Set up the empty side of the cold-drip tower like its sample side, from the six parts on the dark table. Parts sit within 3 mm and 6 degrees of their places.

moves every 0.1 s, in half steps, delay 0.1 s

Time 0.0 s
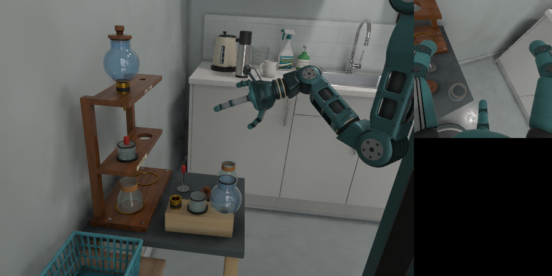C523 R528574495442553562576508565148t500416653i573542653m427542653e609572421

hold
R492504490496502500500t500506500i495497500m505497500
R479510474489502500500t500512500i490494500m510494500
R466518458484504502500t500511500i490494500m510494500
R458522448479506502500t500509500i491495500m509495500
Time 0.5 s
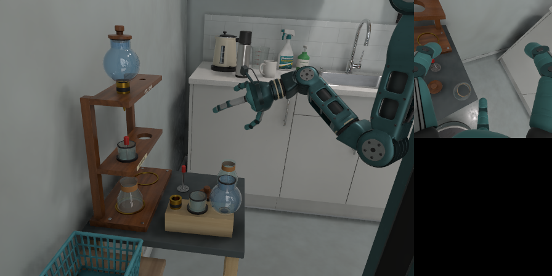C523 R524576490443557559577513563130t500427653i563537653m437537653e610572420

R454522445477508503500t500506500i491495500m509495500
R453518443477506503500t500505500i491495500m509495500
R453518443477506501500t500505500i491495500m509495500
R453516443477506501500t500507500i491495500m509495500
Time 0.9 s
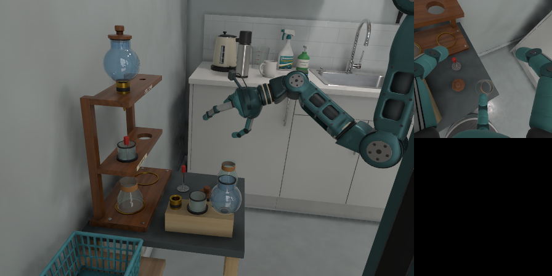C523 R515581478445566552580523555109t500434653i553531653m447531653e610572421

R453516443475506502500t500508500i490494500m510494500
R455516441475506502500t500508500i490494500m510494500
R455518443475506502500t500508500i490494500m510494500
R457520442475506502500t500508500i490494500m510494500
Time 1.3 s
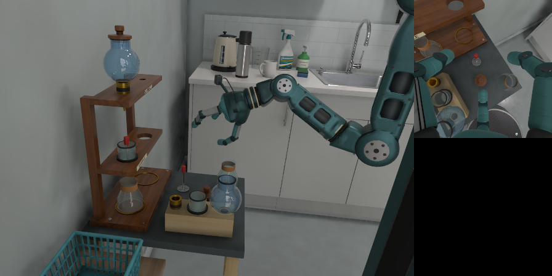C523 R506584466447574542582532547085t500444653i541524653m459524653e606572423

R460524443475506502500t500508500i489494500m511494500
R463528441475506502500t500509500i489494500m511494500
R466532443473506502500t500512500i495497500m505497500
R469536444473504502500t500512500i496497500m504497500
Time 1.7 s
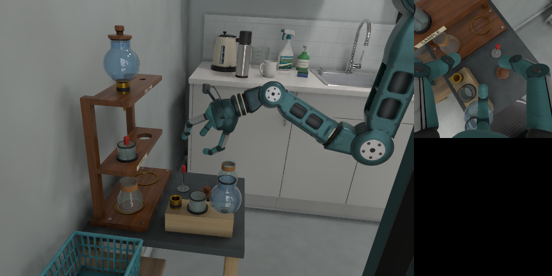C523 R498590453448580530584541536059t500456653i530517653m470517653e603571424

R474542446475504502500t500512500
R479548448475504502500t500505498i492495497m508495497
R482552449475504502500t500512495i482489492m518489492
R485554452473502502500t500504499i497498499m503498499
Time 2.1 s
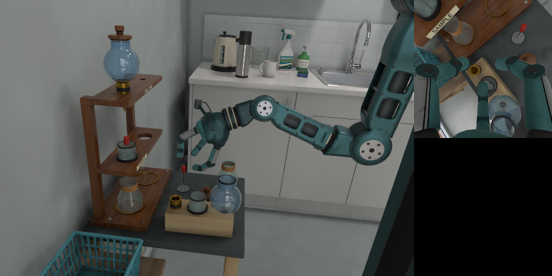C523 R493600442448584517585547525037t500468651i521512650m479512650e601571424

R487550458477502503500t500500502i506504503m494504503
R491542467482502503500
R496526480488502503500t500498501
R499510492
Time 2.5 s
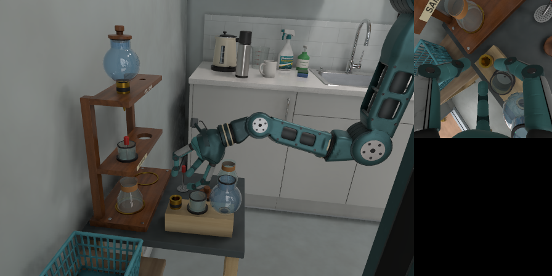C523 R491609434447585506584551517046t500468653i526515653m474515653e601571423

Ri501501500m499501500
hold
hold
R496506501500500494500
R490514502498500486500
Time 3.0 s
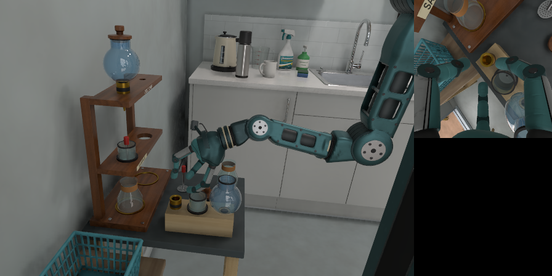C523 R491609434447585506584551517047t500468652i527516653m473516653e601571423

R481524501497500477500
R475532502497500471500
R475532502496500469500
R477530503497500471500
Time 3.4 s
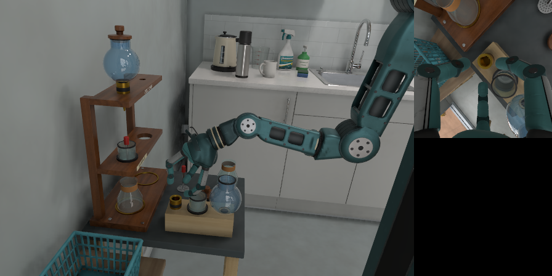C523 R487615434462593504592537516047t500468652i527516653m473516653e589569425

R486534502498500479500
R492542501500500489500
R498542501
R500534500
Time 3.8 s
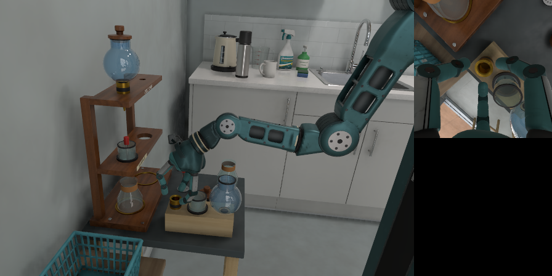C523 R485623435475597503596525516047t500468652i527516653m472516653e581567426

R502522499
hold
R500502500
Ri499499500m501499500
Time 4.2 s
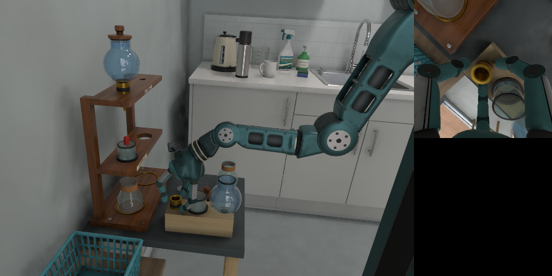C523 R485626435474597503596525516047t500468652i527516653m473516653e582567426

Rt500505500i495497500m505497500
hold
Rt500505500i495497500m505497500
Rt500505500i495497499m505497499
Rt500505500i495497500m505497500
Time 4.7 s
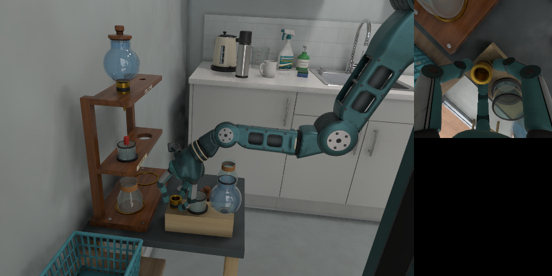C523 R485626435474597503596525516035t500474652i522513653m478513653e581567426

Rt500505500i495497500m505497500
Rt500501499i498499499m502499499
Rt500506497i492496496m508495496
Rt500511495i486492492m514492492
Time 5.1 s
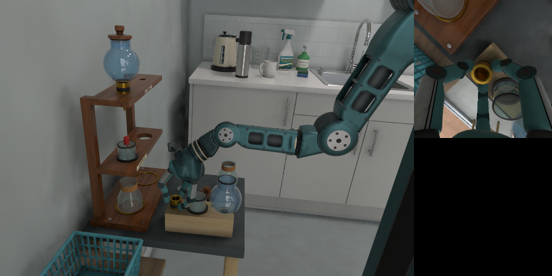C523 R485626435474597503596525516031t500475653i520511653m480512653e581567426

Rt500514494i484491491m517490491
Rt500513495
Rt500512495i485491492
R500490500t500508497i490494495m511493495
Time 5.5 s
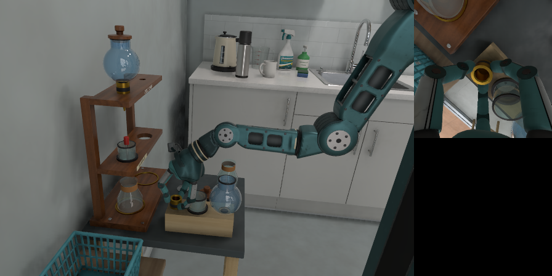C523 R485626435474597503596525516028t500477652i519511652m481511652e581567426

R500474500
R500456500
R500440500
R500440500
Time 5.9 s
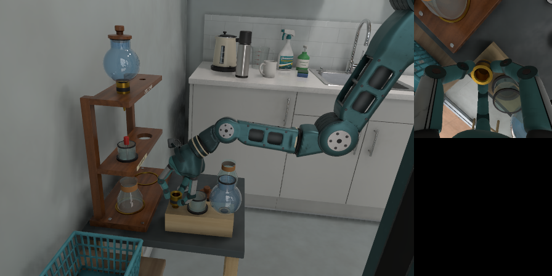C523 R485620435474597503596525516029t500477652i519511652m480511652e582567426

R500450500t500509496i488493494m513492493
R498468501t500511496i486492494m515491493
Rt500512495i485491492m516490491
hold
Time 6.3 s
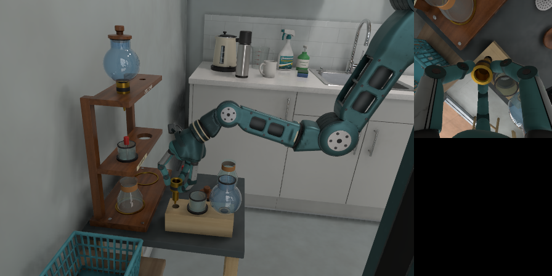C523 R485611435474597503596525516028t500477652i519511652m481511652e581567426

hold
R500496500m516491492
R497480510500500504500
R493458520501500508500
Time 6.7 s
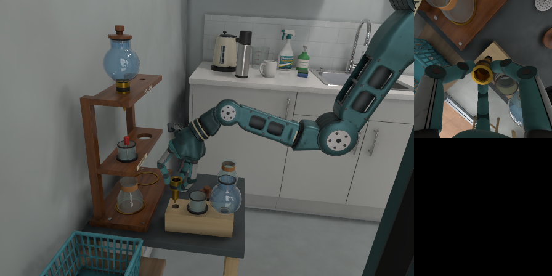C523 R484610435473596503595526516028t500477652i519511652m481511652e581567426

R492442527502500510500
R487428533503500512500
R487414538502500514500
R487402542503500518500
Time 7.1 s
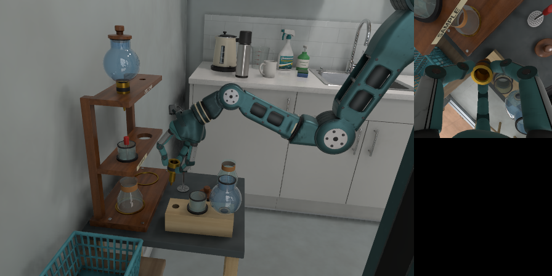C523 R482596442465594504593534516028t500477652i519511652m481511652e580567428

R487394544503500518500
R489392543503500518500
R492392540502500516500
R496392538502500514500
